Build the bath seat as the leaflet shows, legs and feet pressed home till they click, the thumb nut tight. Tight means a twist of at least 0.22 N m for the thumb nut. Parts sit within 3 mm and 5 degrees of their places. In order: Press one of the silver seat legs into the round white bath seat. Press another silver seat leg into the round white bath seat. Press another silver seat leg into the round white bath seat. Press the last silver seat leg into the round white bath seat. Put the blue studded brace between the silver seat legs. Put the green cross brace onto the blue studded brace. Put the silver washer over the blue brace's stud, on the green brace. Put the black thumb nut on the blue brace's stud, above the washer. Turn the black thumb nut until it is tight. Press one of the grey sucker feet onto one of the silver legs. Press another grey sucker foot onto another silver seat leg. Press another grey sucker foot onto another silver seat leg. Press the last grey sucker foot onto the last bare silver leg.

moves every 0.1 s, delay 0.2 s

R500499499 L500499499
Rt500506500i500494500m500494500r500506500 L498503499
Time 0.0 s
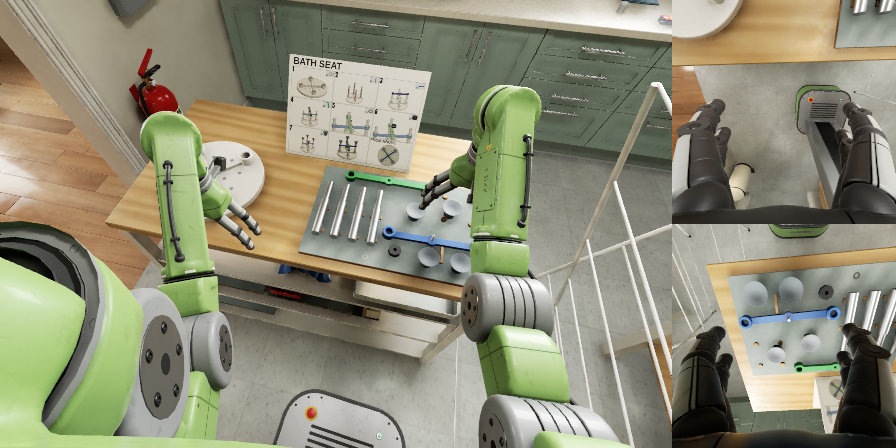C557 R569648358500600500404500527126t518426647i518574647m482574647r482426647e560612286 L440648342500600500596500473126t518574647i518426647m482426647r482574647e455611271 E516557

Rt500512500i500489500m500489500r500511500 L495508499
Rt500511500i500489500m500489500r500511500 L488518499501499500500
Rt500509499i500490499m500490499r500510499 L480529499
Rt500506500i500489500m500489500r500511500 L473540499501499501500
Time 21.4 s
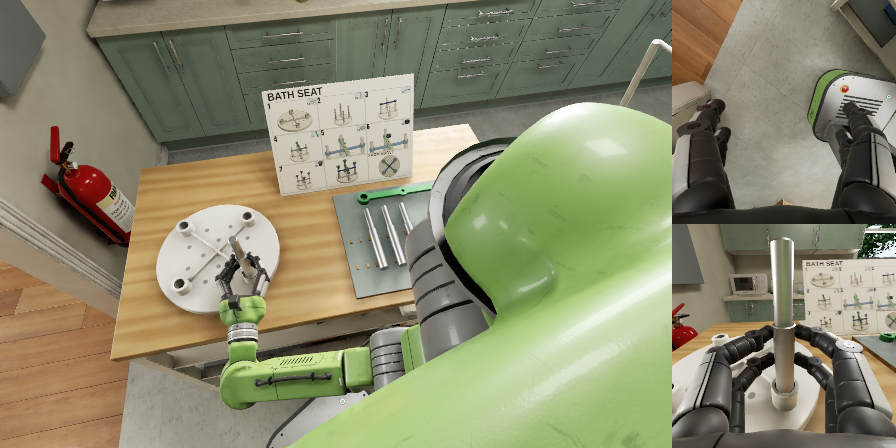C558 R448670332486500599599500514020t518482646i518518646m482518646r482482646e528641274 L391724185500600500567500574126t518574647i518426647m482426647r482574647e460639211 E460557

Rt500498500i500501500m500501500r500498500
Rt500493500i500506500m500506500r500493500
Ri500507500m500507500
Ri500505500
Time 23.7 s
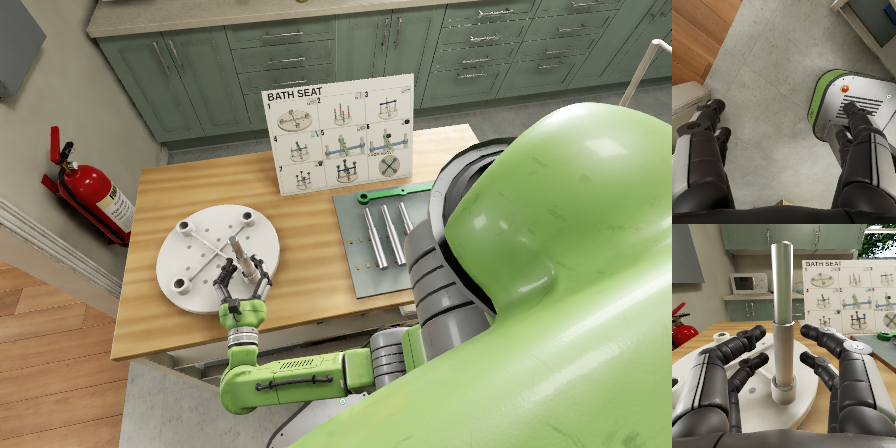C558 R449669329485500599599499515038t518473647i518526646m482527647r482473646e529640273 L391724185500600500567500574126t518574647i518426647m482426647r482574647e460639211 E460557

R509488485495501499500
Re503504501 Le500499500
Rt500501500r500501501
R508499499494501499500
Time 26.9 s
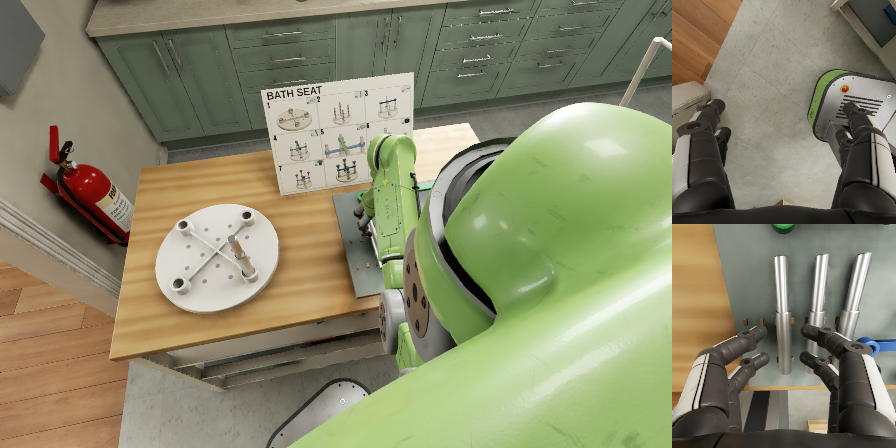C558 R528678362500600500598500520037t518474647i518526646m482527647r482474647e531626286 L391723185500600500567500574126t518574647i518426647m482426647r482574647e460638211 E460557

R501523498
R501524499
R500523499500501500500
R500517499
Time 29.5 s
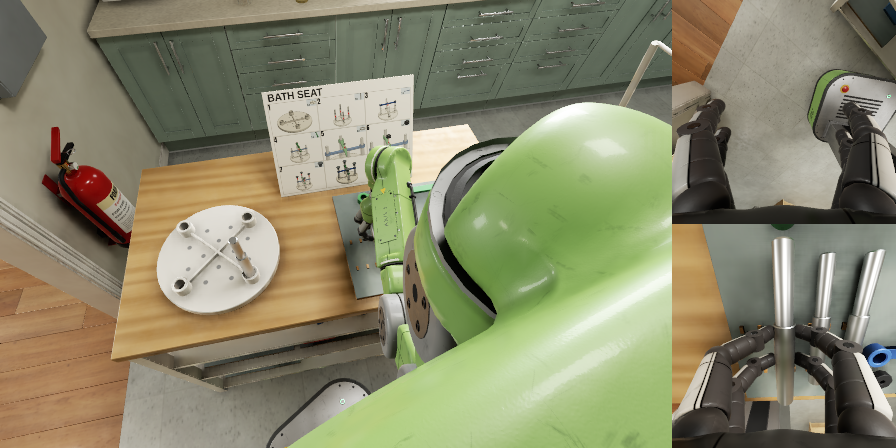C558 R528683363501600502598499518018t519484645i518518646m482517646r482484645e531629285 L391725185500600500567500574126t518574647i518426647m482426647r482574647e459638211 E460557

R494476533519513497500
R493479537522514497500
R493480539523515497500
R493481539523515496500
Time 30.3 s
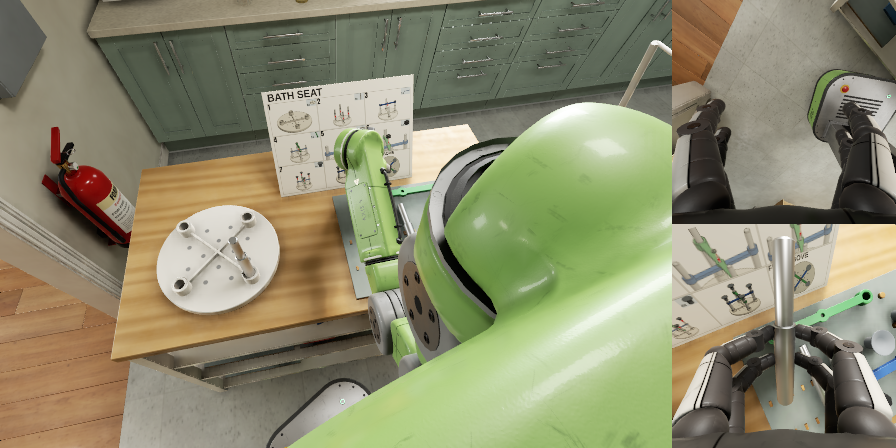C558 R523663393520584551597491477018t519484645i518518646m482517646r482484645e528631288 L391724185500600500567500574126t518574647i518426647m482426647r482574647e459638211 E460557

R483487511527505497500
R480489501528502498500
R478491495529501498500
R477492493529500497500
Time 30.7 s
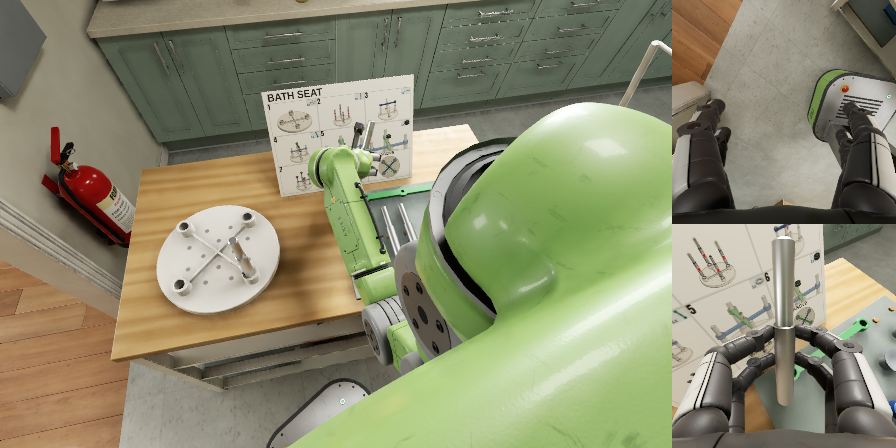C558 R516656401530556577593500463018t519484645i518518646m482517646r482484645e527637283 L391725185500600500567500574126t518574647i518426647m482426647r482574647e459638211 E460557

R476492493528499497500
R475493493527497497500
R472495492525495497500
R466497488520490497500
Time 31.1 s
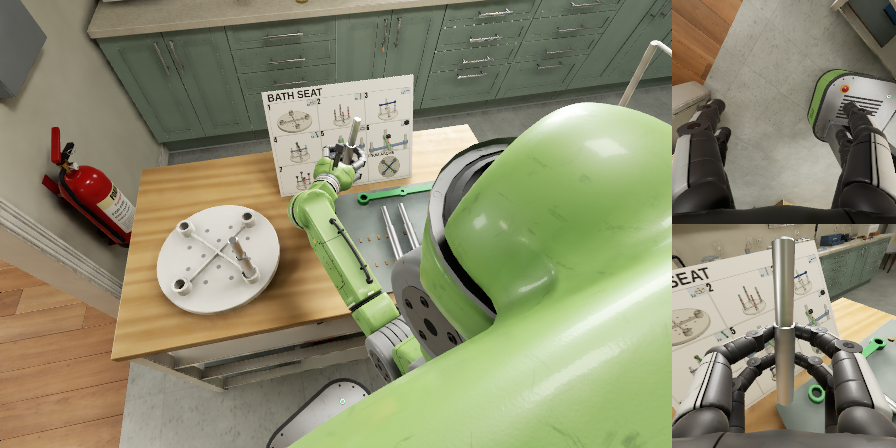C558 R508652399531525591593510465018t519484645i518518646m482517646r482484645e529640278 L391725185500600500567500574126t518574647i518426647m482426647r482574647e459638211 E460557

R459498484514485497500
R453501480508479497500
R449503478504475496500
R447504476502473496500
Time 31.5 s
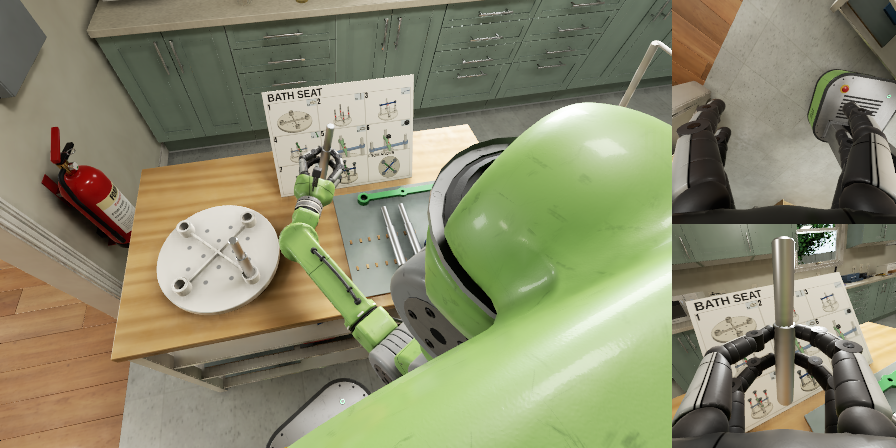C558 R489650393512500599598513488018t519484645i518518646m482517646r482484645e532643273 L391725185500600500567500574126t518574647i518426647m482426647r482574647e459638211 E460557

R446504476501472495500
R445505477501471495500
R445505478501472495500
R448507479501473495500
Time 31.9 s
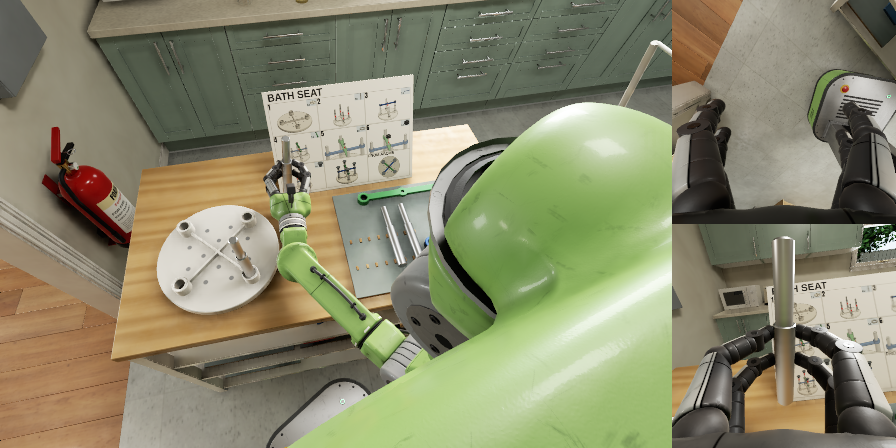C557 R465651384474498597596507526018t519484645i518518646m482517646r482484645e536643270 L391725185500600500567500574126t518574647i518426647m482426647r482574647e459638211 E460557

R452509480500475496500
R463513485500480497500
R475516489500486498500
R487515495500492498500
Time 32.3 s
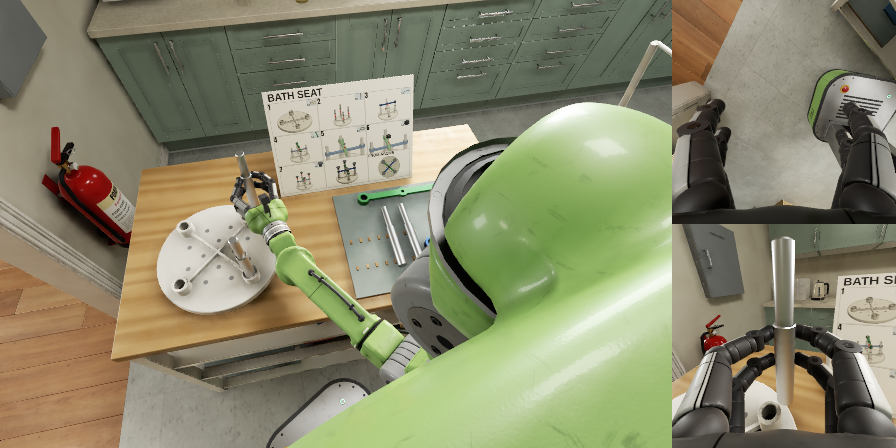C558 R446654376446499584584502554018t519484645i518518646m482517645r482484645e535643270 L391725185500600500567500574126t518574647i518426647m482426647r482574647e459638211 E460557

R496511498
R500506500
R501502499500499500500
hold
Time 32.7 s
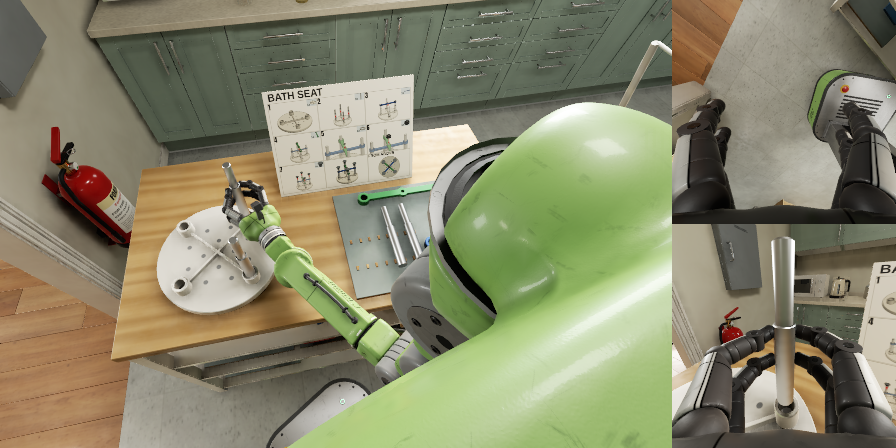C558 R441660374438500579579500562018t519484645i518518646m482517645r482484645e534646272 L391725185500600500567500574126t518574647i518426647m482426647r482574647e459638211 E460557

hold
R501499500
R501501500t500527486i500459474r500537479
R501502500501500500500
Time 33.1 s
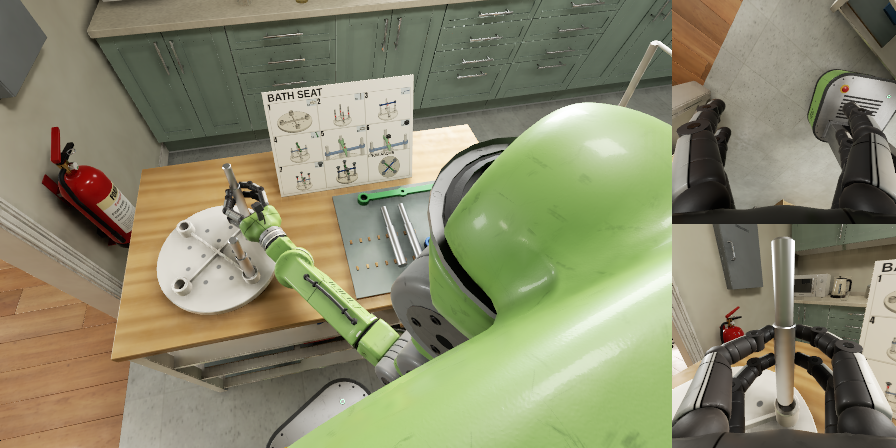C558 R441660374438500578578500562018t519484645i518518646m482517645r482484645e534646272 L391725185500600500567500574126t518574647i518426647m482426647r482574647e459638211 E460557

R502503500
R502504499501500500500
R502504499
R501505499
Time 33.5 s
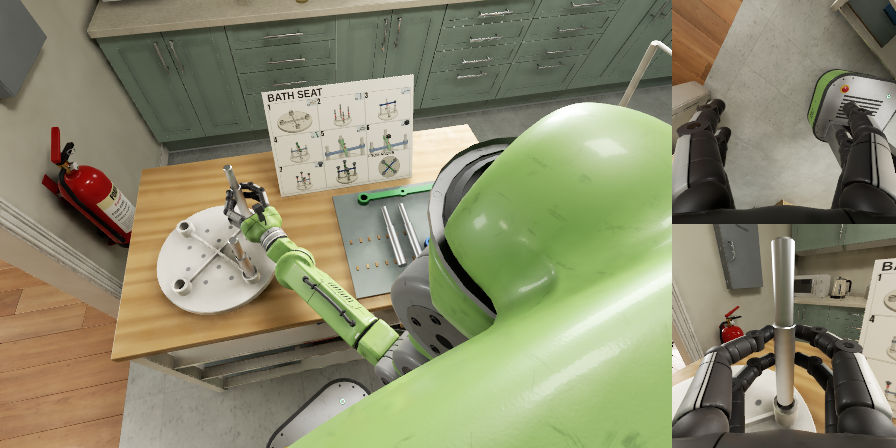C558 R441662374438500578578499562018t519484645i518518646m482517645r482483645e534647272 L391725185500600500567500574126t518574647i518426647m482426647r482574647e459638211 E460557

R501505500
R501504500
R501505500
R501506499
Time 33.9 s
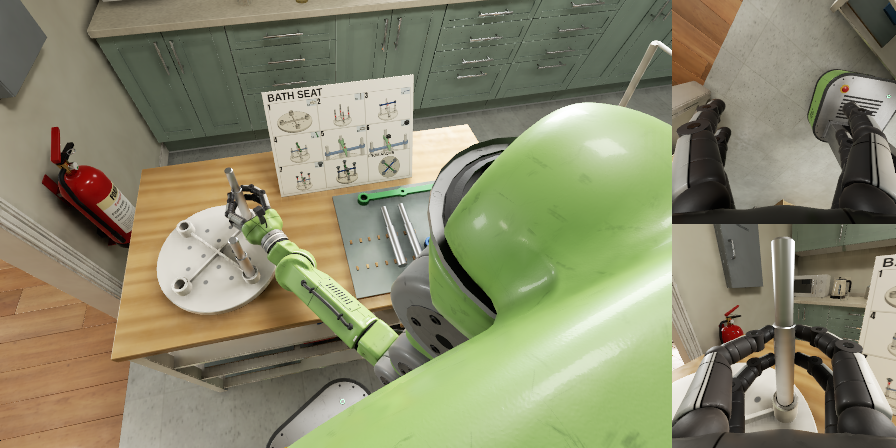C558 R441664374438499578578499562018t519484645i518518646m482517645r482483645e533647272 L391725185500600500567500574126t518574647i518426647m482426647r482574647e459638211 E460557

R501505499
R501504500
R501505500
R501505500
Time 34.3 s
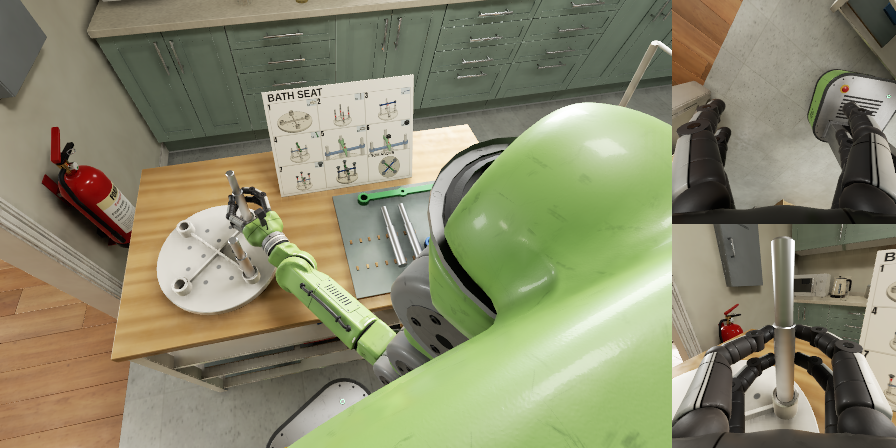C558 R441666374438499578578499562018t519484645i518518646m482517645r482483645e533647272 L391725185500600500567500574126t518574647i518426647m482426647r482574647e459638211 E460557

R501505499
R501505499
R501505499
R501504500
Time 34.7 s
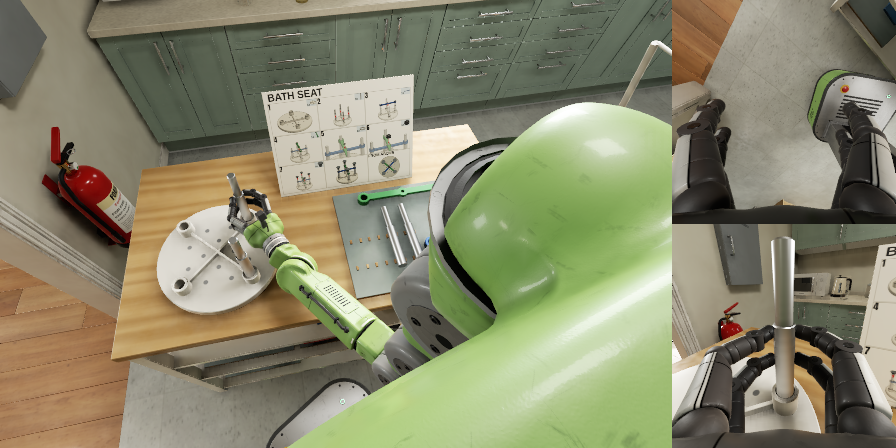C558 R441668374438499578578499562018t519484645i518518646m482517645r482483645e533647273 L391725185500600500567500574126t518574647i518426647m482426647r482574647e459638211 E460557

R501504500
R501505500
R501505499
R501505499
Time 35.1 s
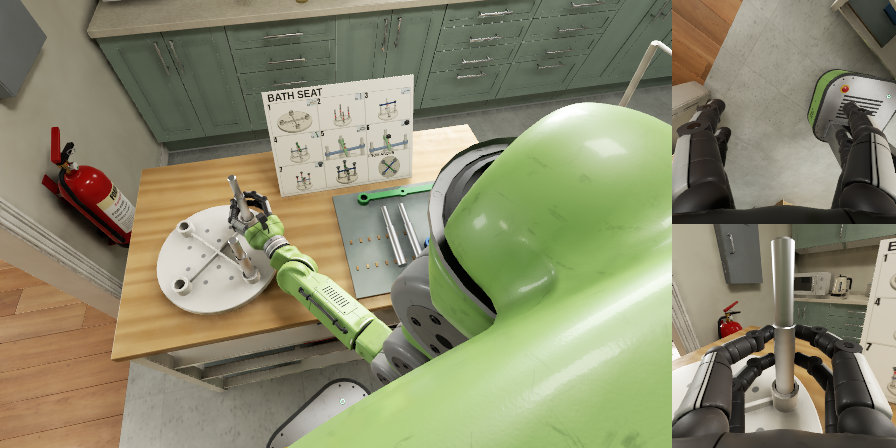C558 R441670374438499578578499562018t519484645i518518646m482517645r482483645e532647273 L391725185500600500567500574126t518574647i518426647m482426647r482574647e459638211 E460557

R501506499
R501508499
R501509499
R501511499
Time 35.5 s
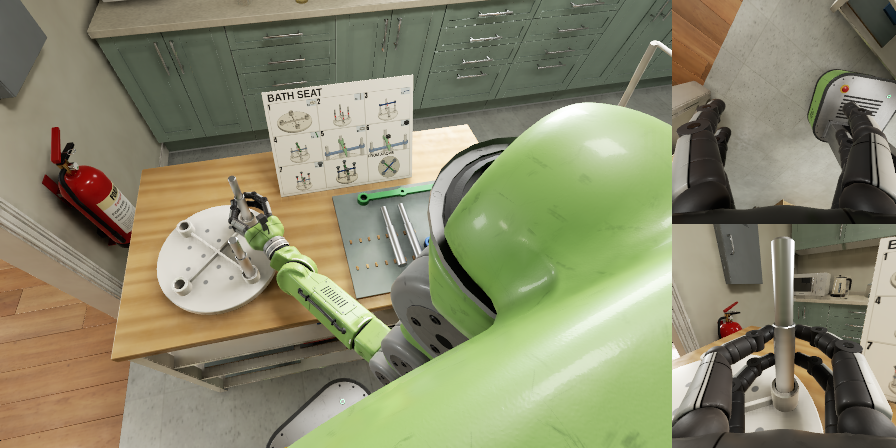C557 R441671375438498578578499562018t519484645i518518646m482517645r482483645e531647274 L391725186500600500567500574126t518574647i518426647m482426647r482574647e459638211 E460557

R501513499
R501500500499500499500
Rt500528485i500460475r500538477
hold
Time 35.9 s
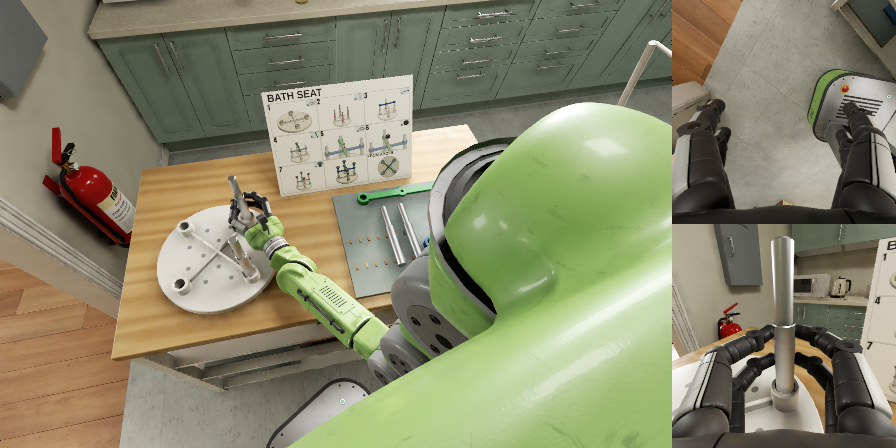C557 R440671375438497578578499562018t519484645i518518646m482517645r482483645e530647275 L391725186500600500567500574126t518574647i518426647m482426647r482574647e459638212 E460557

hold
hold
hold
R501499499
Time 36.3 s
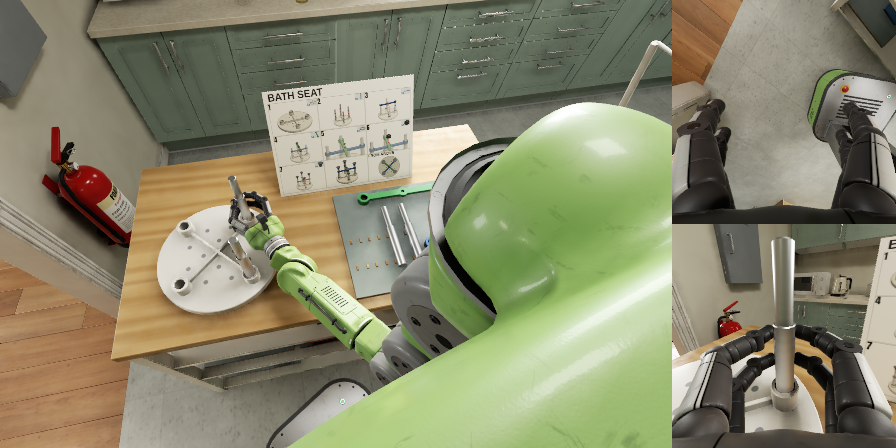C557 R441671374438499578578499562018t519484645i518518646m482517645r482483645e532647274 L391725185500600500567500574126t518574647i518426647m482426647r482574647e459638211 E460557

R501498499
R501497499
hold
hold
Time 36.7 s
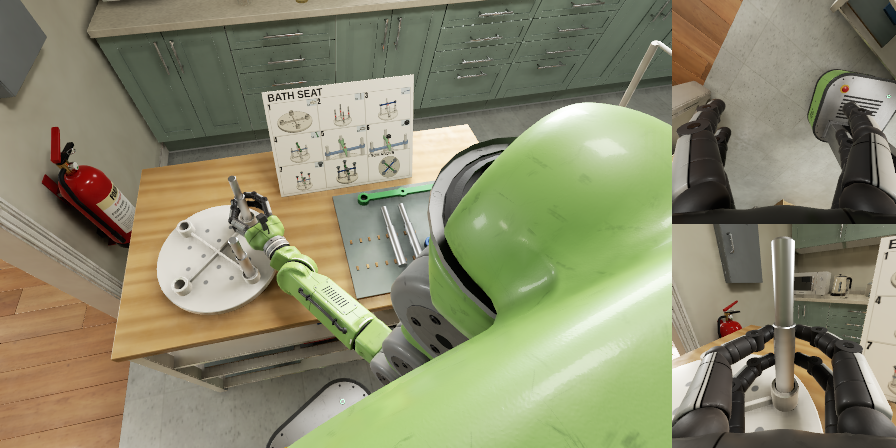C558 R441671374438499578578499562018t519484645i518518646m482517645r482483645e532647273 L391725185500600500567500574126t518574647i518426647m482426647r482574647e459638211 E460557

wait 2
R501499499t500515494i500478491m500478491r500521491
R501500499t501500500i500499500m500499500r500501500
Rt500499500i500501500m500501500r500499500
Rt500499500i500501500m500501500r500499500
Rt500499500i500501500m500501500r500499500
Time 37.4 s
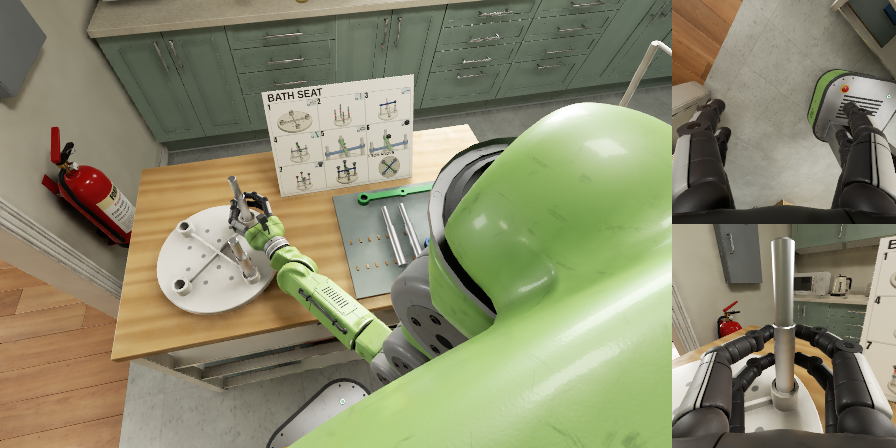C558 R441671374438499578578499562020t519483646i518518646m482518646r482483645e532647273 L391724185500600500567500574126t518574647i518426647m482426647r482574647e459638211 E460557

Rt500498500i500502500m500502500r500498500
Rt500493500i500506500m500506500r500493500
Rt500493500i500506500m500507500r500493501
Rm500505500
hold
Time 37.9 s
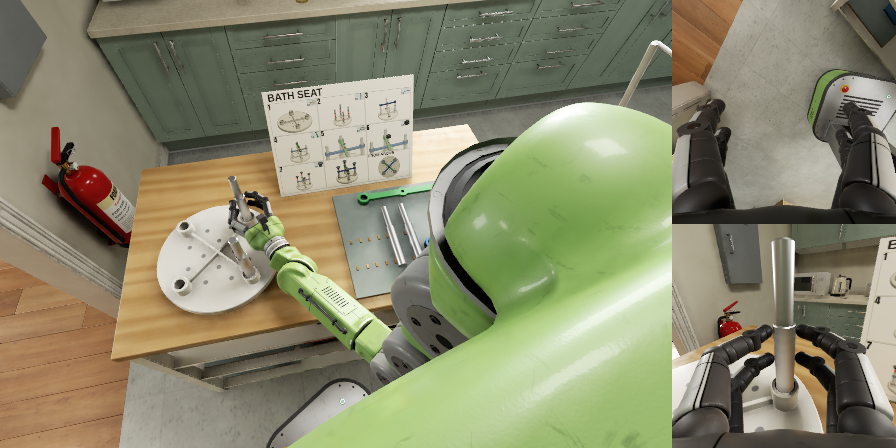C558 R441671374438499578578499562031t519477646i518524646m482523646r482477646e532647273 L391725185500600500567500574126t518574647i518426647m482426647r482574647e459638211 E460557

hold
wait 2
R503499497
R506497494
R512495489499503499500
